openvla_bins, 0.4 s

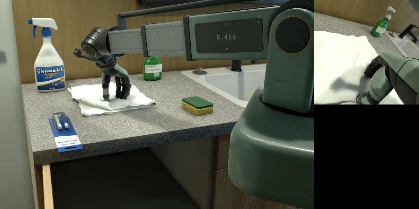R -150 -25 1249, -5 94 33, 49 -26 83, 50, tips 16 13 124, 21 79 125, 5 78 125, -13 76 122. Camera 419, 2 -94 -34

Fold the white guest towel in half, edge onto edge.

126 129 125 128 128 128 197 127 123 128 128 135 128 127 135 127 128 134 128
